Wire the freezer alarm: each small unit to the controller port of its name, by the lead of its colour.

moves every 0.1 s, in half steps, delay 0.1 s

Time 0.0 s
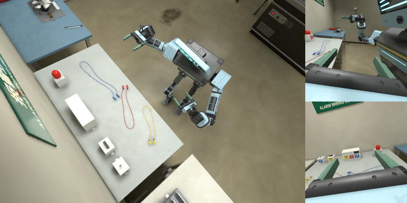C564 R487752479427508432432496573110e517811560 L593782394447507584585511552110e671835367

hold
L511500493498494499500
L527498487495486496500
L548498475494478492500
L564498468493470489500
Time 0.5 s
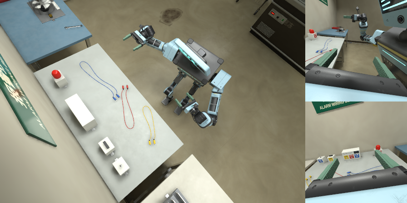C564 R487752479427508432432496573110e517811560 L598782391439511579580510560110e679834366

L570500465492466488500
L571500463490464487500
L572500462493466486500
L572502462493466486500
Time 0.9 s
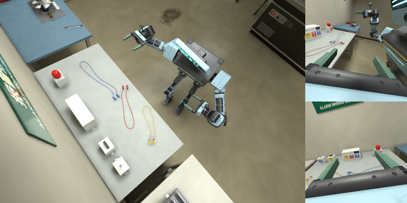C564 R487752479427508432432496573110e517811560 L613782383423522560562507578110e702831365

L572502462493466486500
L574502463495466485500
L574504463497466485500e595474531
L574506463499466486500
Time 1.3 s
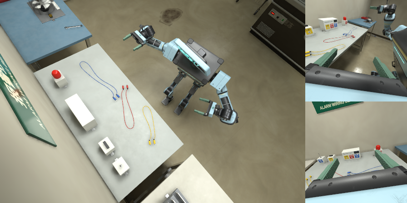C564 R487752479427508432432496573110e517811560 L629783376413532537541505591110e724825370

L575508462499464486500
L577506463497464485500e566486540
L577506463499466483500e544500532
L575508462500466484500e526512525
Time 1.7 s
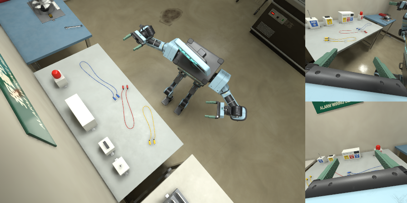C564 R487752479427508432432496573110e517811560 L647784367411544511513502599110e738822379

L574510463502466486500
L568510466503468487500
L559508471505472488500e529496525
L546506477502480491500e541480532
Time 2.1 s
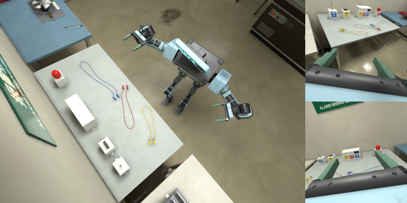C564 R487752479427508432432496573110e517811560 L659786361414551494493500600110e743824383

L530504486501488493500e533480526
Le515490510
hold
hold
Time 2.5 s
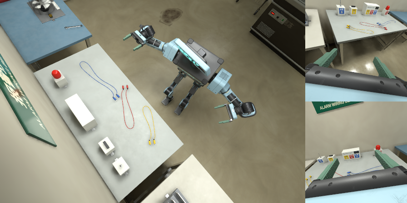C564 R487753479427508432432496573110e517811560 L663787359416553489488500599110e747822387

hold
B503501500
B511503500
B523507500
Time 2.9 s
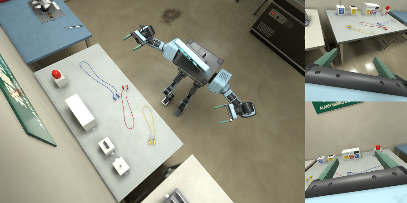C564 R487752479427508432432496573110e517811559 L663786358416553489488500599110e746822385

B534510500
B544513500
B552516501
B557518501
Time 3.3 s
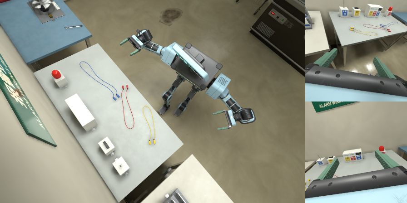C564 R480752461427508432432496573110e510811541 L656786341416553489488500599110e740822368

B561518500
B563519500
B564519501
B561518501
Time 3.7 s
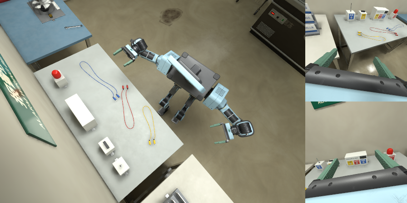C564 R469752430427508432432496573110e500811515 L645787311416553489487500599110e730822342

B557517500
B550515500
B542512500
B532510500
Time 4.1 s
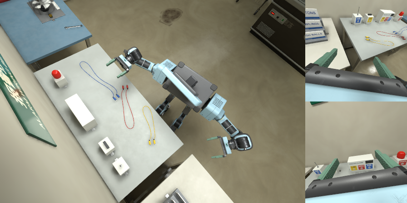C564 R461753412427509432432496573110e491811493 L638787292416553489487500599110e722822320

B522507500
B511503500
hold
hold
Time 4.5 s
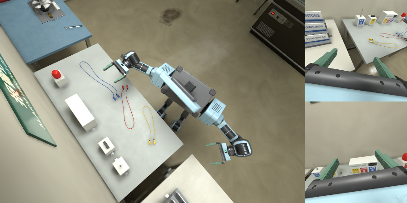C564 R459753406427508432432496573110e489811487 L635787286416553489488500599110e719822314

hold
hold
hold
hold
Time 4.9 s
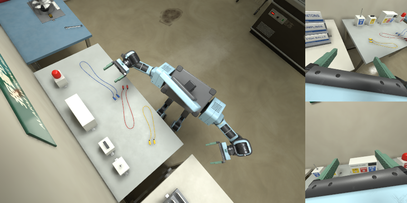C564 R459752407427508432432496573110e489811488 L636787287416553489487500599110e719822315

hold
hold
R499510502504492495500
R499520504508484491500
R498532506513478488500
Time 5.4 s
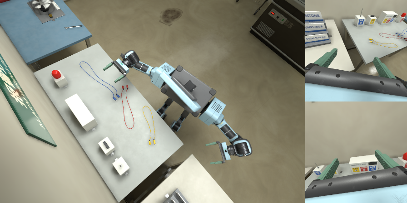C564 R459754407431512428427496569110e489813487 L636787287416553489487500599110e719822314

R498538506519474484500
R496542507519470484500
R498542509520468486500
R498544509520468486500
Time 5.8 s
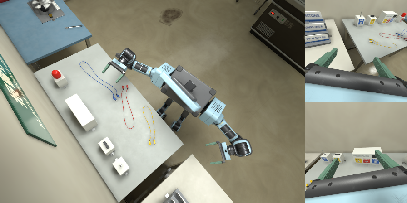C564 R459763409450529418414497551110e489817485 L636786287416553489487500599110e719822314

R498544509520470489460
R498546511521470491460
R498546511521470491460
R497548513521468491460
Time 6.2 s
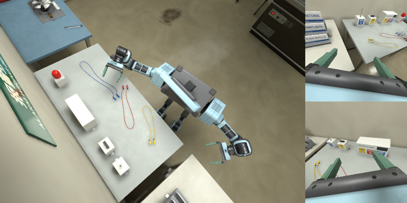C564 R458773411472545415405497530082e489818485 L636786287416553489487500599110e719822314

R497550513521468494460
R498550514520468496463
R498552514518466497500
R497556516518466500500
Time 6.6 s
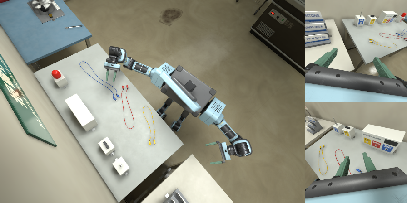C564 R458783414495557418400498505032e490818485 L636786287416553489487500599110e719822314

R497558516517466499500
R497562516516464500500e507496514
R496566517511464502500e508494518
R494572519507464501500e511496520
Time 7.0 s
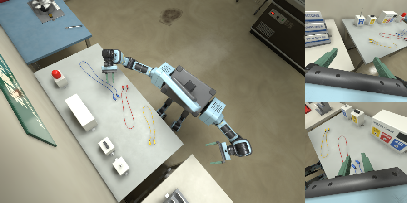C564 R457797418516566426402499478032e491818488 L636787287416553489487500599110e719822314

R496576517504462501500e511494520
R497576516504462501500e508494515
R498576514503462500500e505488512
R500576513502460501500e502482510
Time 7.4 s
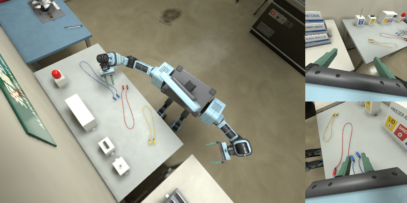C564 R457813421536567435412500452032e493817491 L636786287416553489487500599110e719822315

R504572511502462501500e499472510
R508564507502464501500
R511558502502468501500
R513544498500474500500
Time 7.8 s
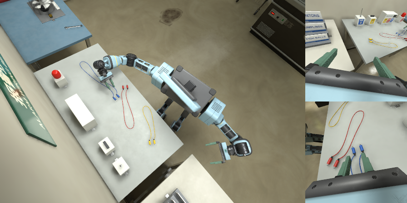C564 R458827423551568447429500430032e492811492 L636786287416553489487500599110e719822314

R511530496500480500500
R505514497
hold
R501500498500500500500
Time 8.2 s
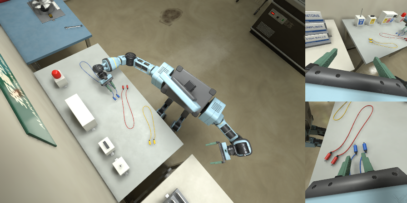C564 R460831422556568452435500424032e491809491 L636786287416553489487500599110e719822314

hold
R503502497
R520514486500504500500
R540526471500506500500
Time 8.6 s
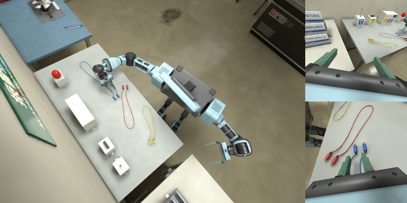C564 R461832421555568452434500424032e492811492 L636786287416553489487500599110e719822314

R547534464502506501500
R541532464
R528532477500502500500
R515528489
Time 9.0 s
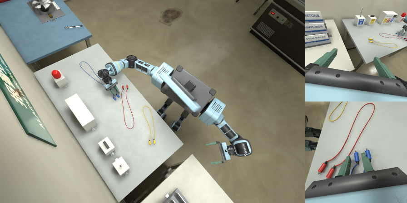C564 R470840414554568450432500427032e495820493 L636787287416553489487500599110e719822314

R503520497
R500512500
R500506500
hold
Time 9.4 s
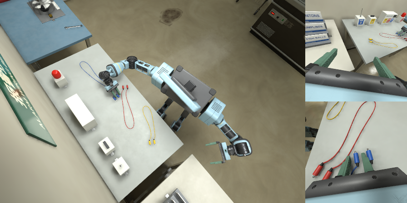C564 R471842414554568450432500427032e495822493 L636786287416553489487500599110e719822314

hold
R500500500500500500468
hold
hold
hold
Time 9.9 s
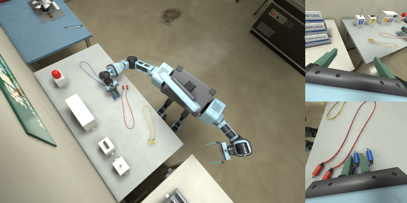C564 R471842414554568450432500427014e495822493 L636786287416553489487500599110e719822314

hold
hold
R500486500
R500460500
R500440500
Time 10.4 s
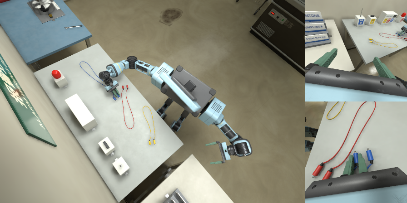C564 R471840414554568450432500427013e495820493 L635786287416553489487500599110e719822314

R500434500
R500450500
R500476500
hold
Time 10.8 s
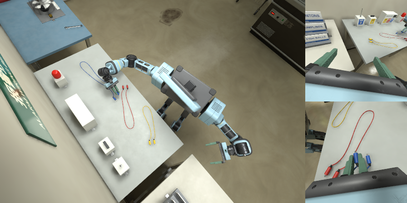C564 R471829414553569451432500427013e493815492 L636786287416553489487500599110e719822314

R500500500
hold
R494498498500506500500
R484496494500514500500
R472494492500524500500
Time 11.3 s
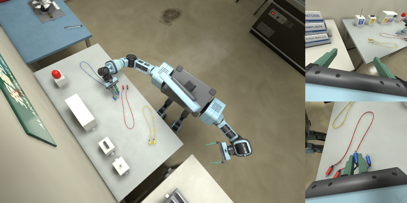C564 R470828413552568449430500429013e493816492 L636786287416553489487500599110e719822314

R464494487500532500500
R459492486500536500500
R456492486500538500500
R456492486500540500500
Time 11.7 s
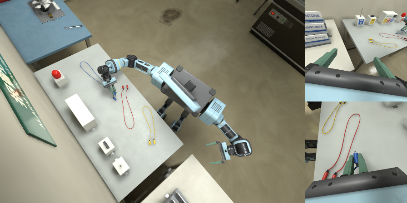C564 R461827410537569437413500450013e494817493 L636786287416553489487500599110e719822314

R456494486499540502500
R456494486499538502500
R457494489500538500500
R457494489500538500500
